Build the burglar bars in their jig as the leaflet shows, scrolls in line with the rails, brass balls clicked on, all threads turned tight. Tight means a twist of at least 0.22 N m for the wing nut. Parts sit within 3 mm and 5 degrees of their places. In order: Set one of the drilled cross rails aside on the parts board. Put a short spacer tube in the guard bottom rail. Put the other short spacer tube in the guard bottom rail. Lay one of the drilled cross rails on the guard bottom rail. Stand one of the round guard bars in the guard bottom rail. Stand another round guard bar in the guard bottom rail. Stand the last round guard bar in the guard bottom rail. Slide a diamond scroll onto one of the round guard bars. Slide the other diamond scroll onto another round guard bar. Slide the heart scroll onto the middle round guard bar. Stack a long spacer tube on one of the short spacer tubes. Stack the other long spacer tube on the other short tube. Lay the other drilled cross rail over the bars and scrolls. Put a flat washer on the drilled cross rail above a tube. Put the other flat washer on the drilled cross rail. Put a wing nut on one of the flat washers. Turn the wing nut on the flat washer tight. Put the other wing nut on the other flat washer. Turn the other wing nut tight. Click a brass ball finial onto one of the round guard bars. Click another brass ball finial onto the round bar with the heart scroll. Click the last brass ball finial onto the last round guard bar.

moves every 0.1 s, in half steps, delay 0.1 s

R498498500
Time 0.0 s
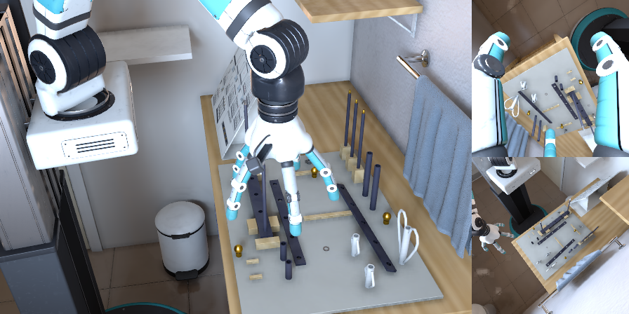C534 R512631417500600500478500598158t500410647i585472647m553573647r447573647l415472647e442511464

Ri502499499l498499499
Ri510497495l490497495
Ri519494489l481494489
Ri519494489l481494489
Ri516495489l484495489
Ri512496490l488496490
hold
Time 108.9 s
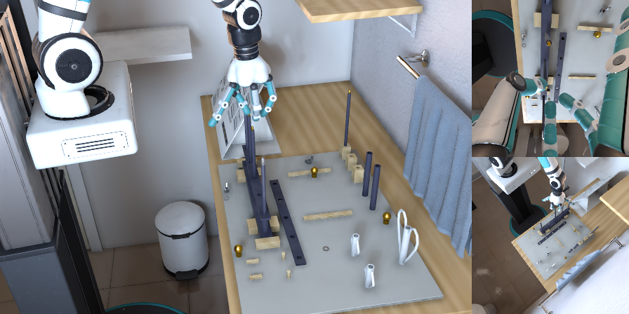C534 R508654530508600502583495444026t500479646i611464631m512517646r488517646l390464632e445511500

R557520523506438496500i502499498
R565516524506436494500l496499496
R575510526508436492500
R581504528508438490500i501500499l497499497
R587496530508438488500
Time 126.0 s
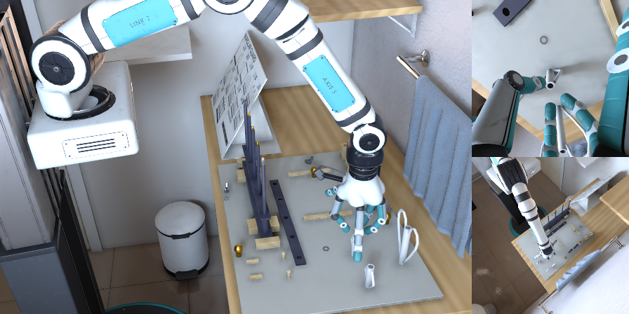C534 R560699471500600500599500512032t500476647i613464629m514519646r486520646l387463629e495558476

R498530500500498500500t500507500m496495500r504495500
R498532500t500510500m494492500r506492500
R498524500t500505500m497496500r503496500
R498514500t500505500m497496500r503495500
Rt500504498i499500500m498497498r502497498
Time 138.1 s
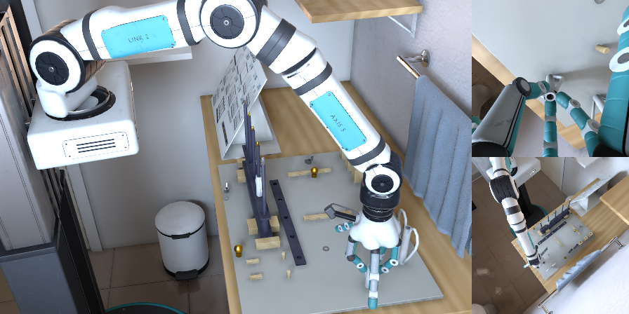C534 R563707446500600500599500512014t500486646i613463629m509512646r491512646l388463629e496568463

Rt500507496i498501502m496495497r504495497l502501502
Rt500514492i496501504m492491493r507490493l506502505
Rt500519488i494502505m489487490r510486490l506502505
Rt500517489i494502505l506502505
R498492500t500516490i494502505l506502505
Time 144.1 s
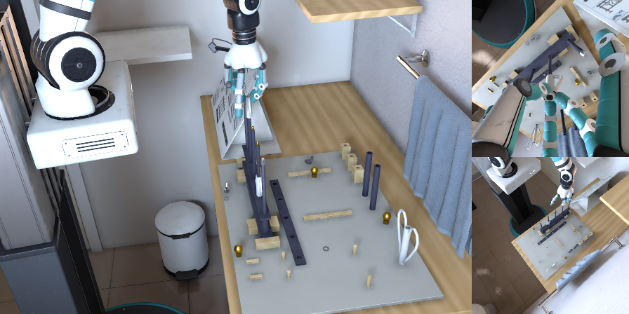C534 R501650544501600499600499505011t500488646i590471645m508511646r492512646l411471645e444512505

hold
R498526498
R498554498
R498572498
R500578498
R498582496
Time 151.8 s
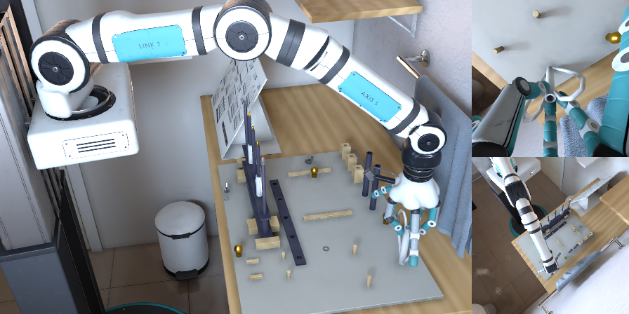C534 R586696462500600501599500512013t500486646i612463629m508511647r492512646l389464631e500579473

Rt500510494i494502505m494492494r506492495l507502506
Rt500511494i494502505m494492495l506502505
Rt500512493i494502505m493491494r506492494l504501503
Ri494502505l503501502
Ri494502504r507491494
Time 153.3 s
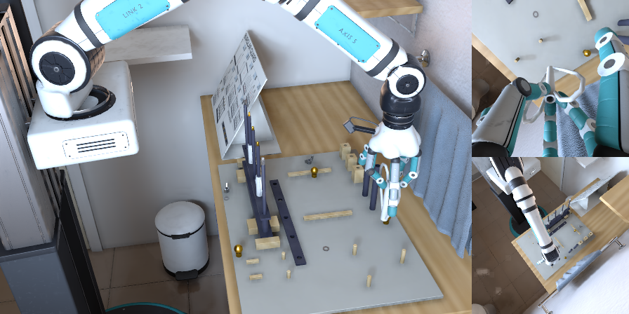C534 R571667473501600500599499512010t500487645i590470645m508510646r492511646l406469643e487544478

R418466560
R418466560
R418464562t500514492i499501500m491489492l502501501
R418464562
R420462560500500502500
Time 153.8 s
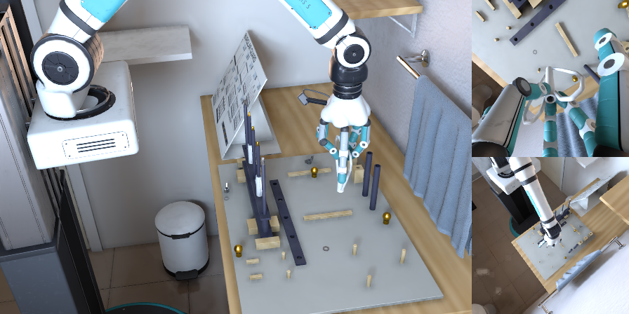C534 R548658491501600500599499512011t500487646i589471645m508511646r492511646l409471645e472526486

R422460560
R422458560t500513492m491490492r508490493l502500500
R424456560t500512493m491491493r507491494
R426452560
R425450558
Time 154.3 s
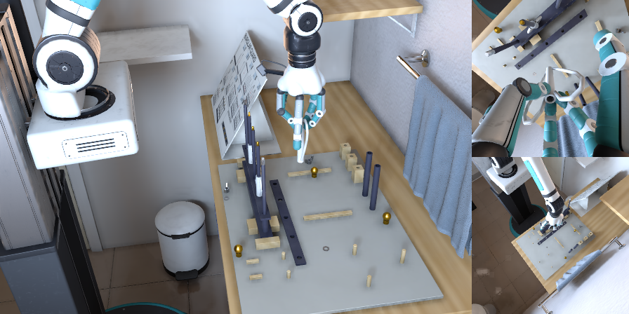C534 R527646508501600500599499512011t500487646i589471645m508511646r492511646l411471645e453514492

R425450558m492491493
R427448558
R435452552
R449460539
R469474525t500511494
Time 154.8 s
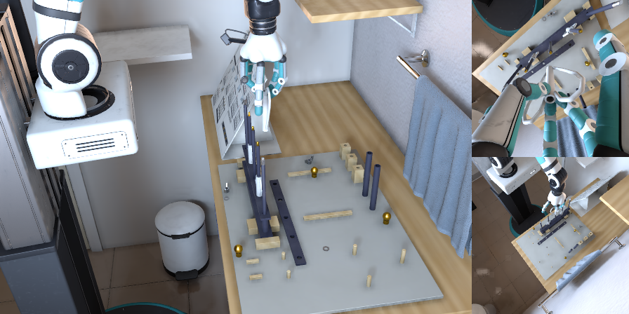C534 R509634523501600500599499512011t500487646i589471645m508511646r492511646l411471645e435507493

R488488508
R498496500
Rm493492494r508492494
hold
hold
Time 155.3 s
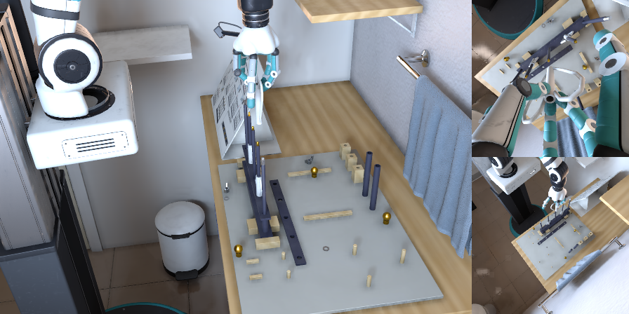C534 R507633524500600500599500512011t500487646i589471645m508511646r492511646l411471645e434507492

Rr507492494
hold
hold
hold
hold
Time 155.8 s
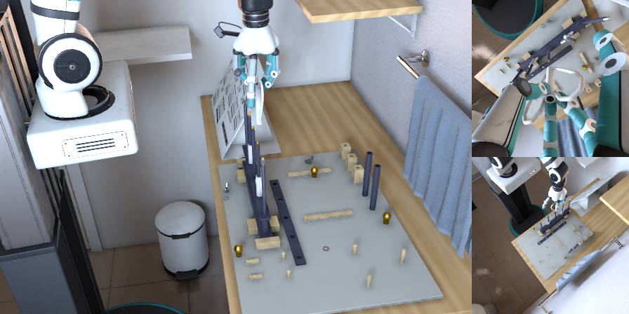C534 R507633524500600500599500512011t500487646i589471645m508511646r492511646l411471645e434507492

R500498494
hold
hold
hold
R488496500500502500500
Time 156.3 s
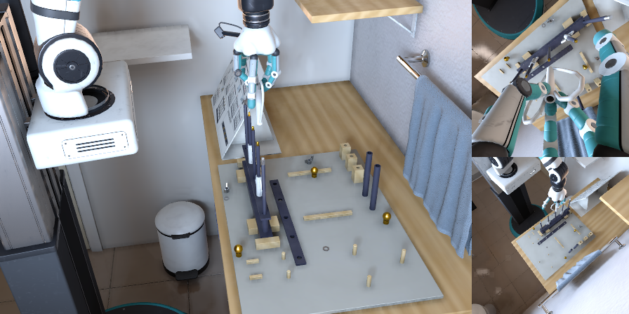C534 R507633524500600500599500512011t500487646i589471645m508511646r492511646l411471645e434507492

R480498503502506500500
R478500503502506500500
R482500500500506500500
R490502500
R496506498
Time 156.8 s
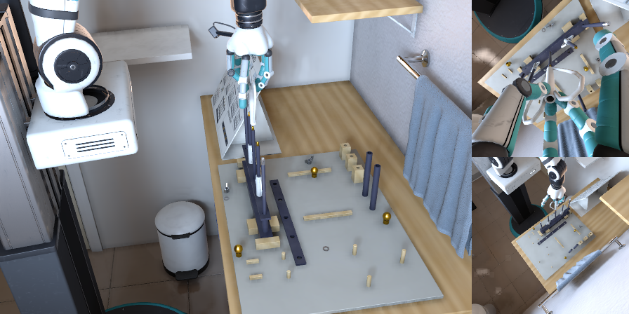C534 R503633525500600500600500507011t500487646i589471645m508511646r492511646l411471645e432506492

R498510496t500510494m493493495
R498510496
R498510498
R498512498
R500512498
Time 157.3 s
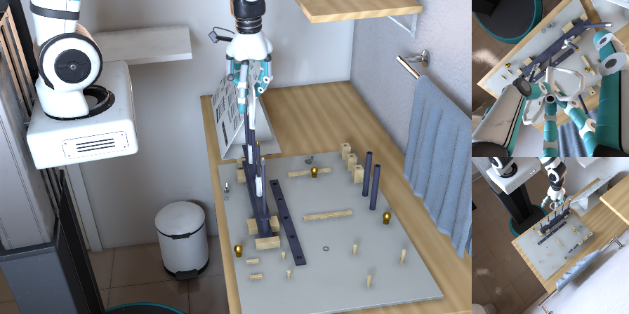C534 R503637525500600500600500507011t500487646i589471645m508511646r492511646l411471645e434507493

R500512496
R498506496
R498500498
hold
hold
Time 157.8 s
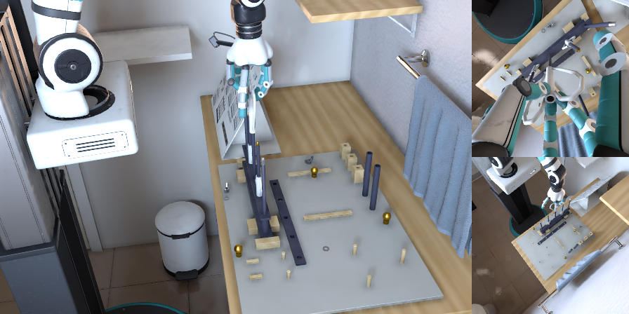C534 R503639525500600500600500507011t500487646i589471645m508511646r492511646l411471645e435507494

hold
R498526496
R498558496
R500576498
R500582498
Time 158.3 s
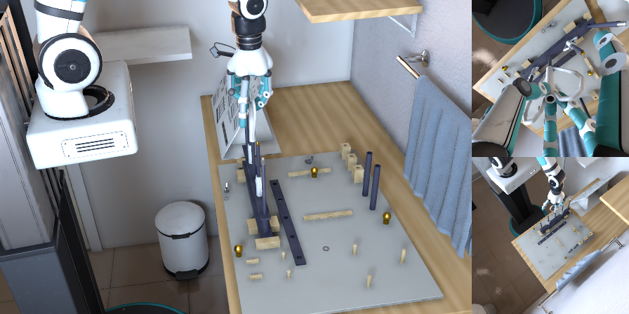C534 R503650525500600500600500507011t500487646i589471645m508511646r492511646l411471645e443510497

R498586496
R498584496m492492494
R498574498
R498558498
R498538498
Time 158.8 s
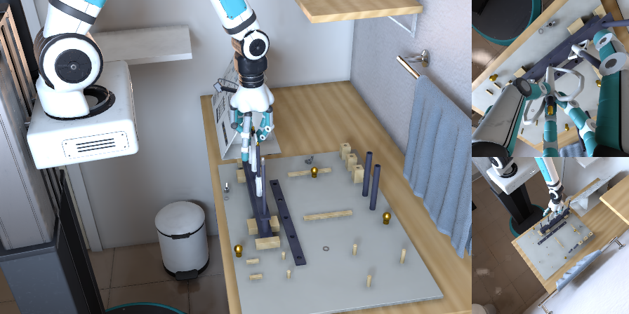C534 R503672525499600500600501507011t500487646i589471645m508511646r492511646l411471645e459520505

R498522496
R500510496
hold
R498496498
hold
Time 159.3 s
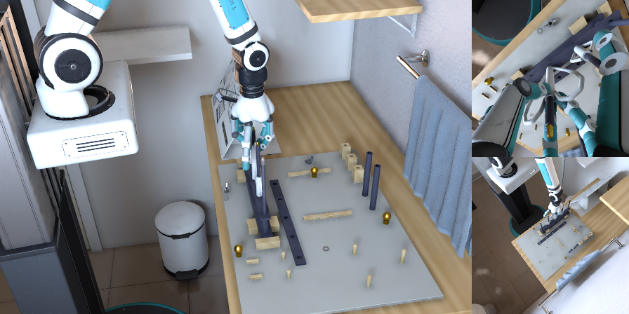C534 R503676525500600500600500507011t500487646i589471645m508511646r492511646l411471645e462522506

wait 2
R500500498t500505497m496496497r503496497
Rt500501500m500499500r500499500
Rt500499500m500501500r500501500
R498498498m501501500r500501500
Rt500499500r500501500
R498496498i502499499m501502500r499501500l498500499
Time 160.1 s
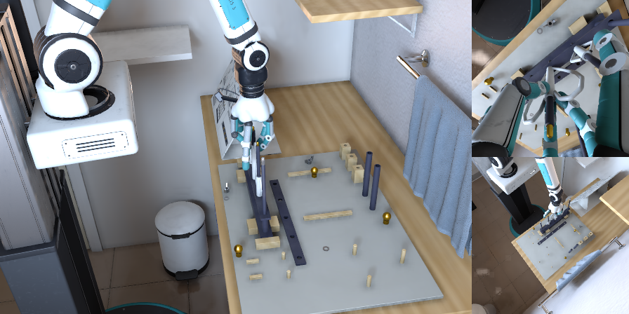C534 R503676525500600500600500507015t500485646i589471645m509512647r491513646l411471645e462522506

R498470498t500495500i504499498m503505500r497504500l496499498
R498438496t500491500i512496493m505507500r495507500l486496493
R498414496t500492500i513496492r495506500l486495492
R498400494i517494489l483495489
R504402494t500499500i513496491l488496491
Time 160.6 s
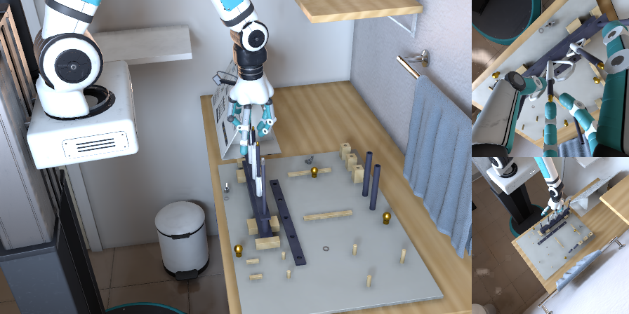C534 R503658525500600501600500507031t500476647i602467637m514519647r486519646l397466637e449513499

R512416492i510497492l491497493
R532454491
R554494491i503499497l498499498
R576526494
R588542498500498500500
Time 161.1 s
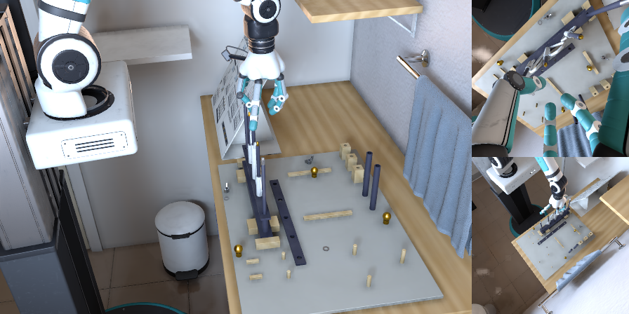C534 R515649523500600501600500507032t500476647i612464630m514519647r486519646l388463630e450513497

R592550500l499500499
R592550500
R592548500
R592548502
R592546504500498498500l498499498
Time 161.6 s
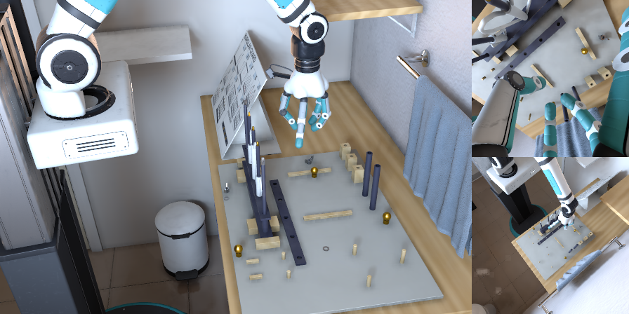C534 R541664524499600500600501508032t500476647i612464629m514519647r486519646l389464631e472529502

R594544504
R594544504500498498500
R594544504l499500499
R592542506502498498500
R588542506
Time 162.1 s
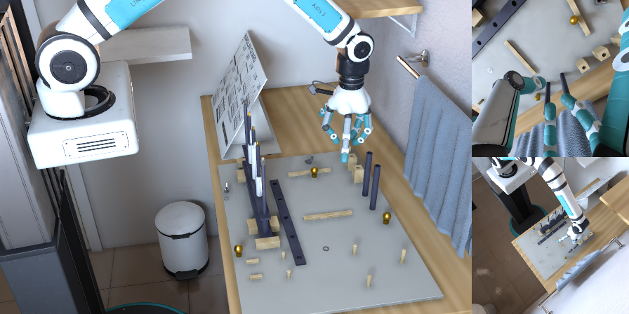C534 R567676526499600500599501510032t500476647i612464629m514519647r486519646l388463630e489551504

R570538504500496498500
R546532501
R520516499l498499498
R504504500
hold
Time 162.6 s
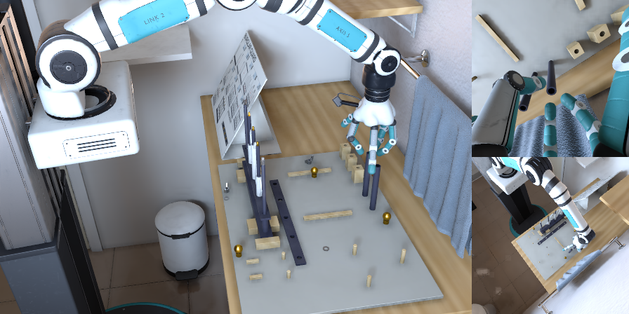C534 R579684527499600500599501512032t500476647i612464629m514519647r486519646l388463630e495566505

Rl499500499
hold
hold
R498518498t500504500m498497500r502498500
R498540498t500507500m496494500r504495500
R500548498t500505500m494492500r506492500
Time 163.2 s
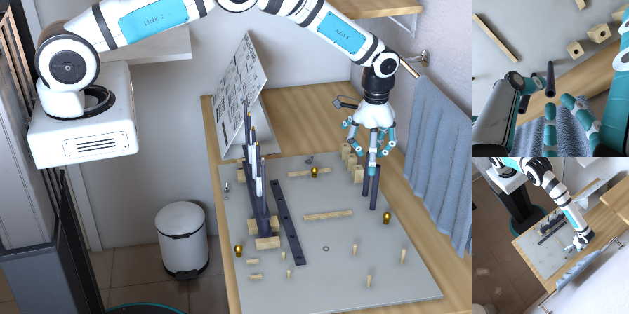C534 R578688527499600500599501512027t500479647i612464629m513518647r487518646l389464631e496569505

R500546500t500505500m497495500r503496500
R498542498t500505500m497496500r503496500
R498534498t500504498m498497498r502497498
R498518498t500513493i498500502m492490493r507490494l501500501
R498504498t500501500i501500500m499499500r500499500l498499498
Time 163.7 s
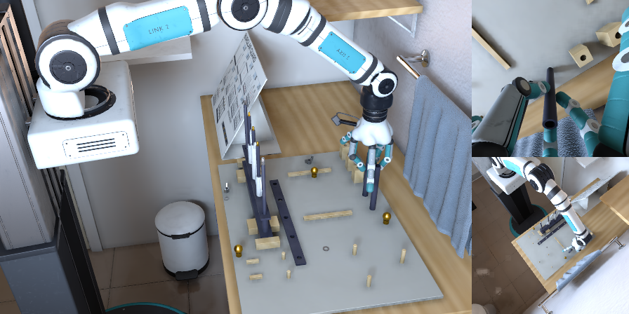C534 R579699527499600500599501512012t500486646i612464629m508511646r491512646l389464631e498577505

Rt500507497i498500502m496495497r503495497l500500499
Rt500515492i494502505m492490493r508490493l502501502
Rt500516491i494502505m491489492r509489492l507502506
Rt500511493i494502505m493491494r507491494l507502506
Rt500509494i494502505m493492495r506492495l507502505
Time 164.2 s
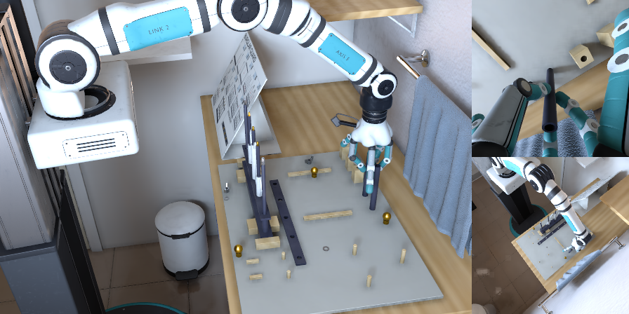C534 R579699527500600500599500512011t500488646i607465634m508510646r492512646l394465635e498577505

Rt500509495i494502505m494493495l505502504
R498494498t500508496i494502504m494494496r505493496l504501503
R498478498t500509495i494502504l505502503
R498456498i494502504l502501501
R498436496500498498500i494502504
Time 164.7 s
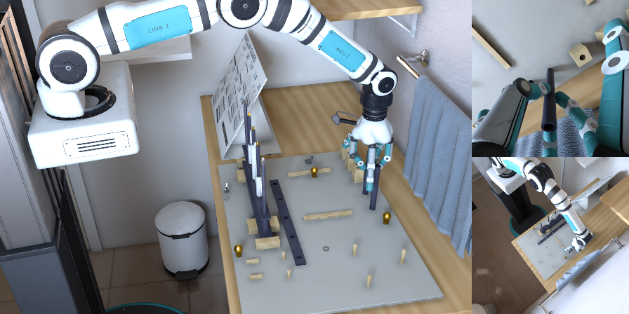C534 R579694527500600500599500512011t500487646i598468641m508510646r491512646l402468641e497573505

R494420494t500508495i495502503l503501502
R482410488500496500500t500509495m494493495r506492495l505501503
R469408479500492502500
R455412469500490502500t500511494i498500501m493492494r507491494l502501501
R445420463500490500500l501501501
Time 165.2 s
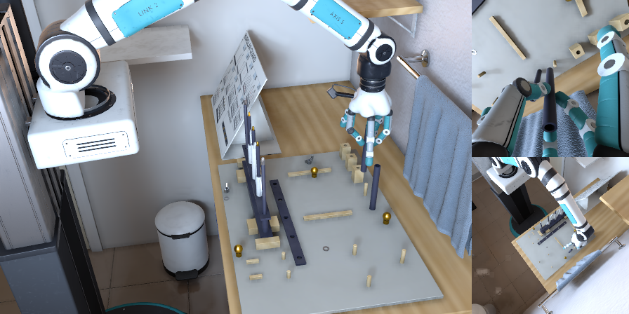C534 R573671523500600500598500518011t500487646i593470644m508510646r491512646l406469643e490551502

R437428460500490500500t500510494l501501501
R431434458500490502500
R427438456500490502500r507492494l500500499
R425442456500490502500
R423448454500492502500
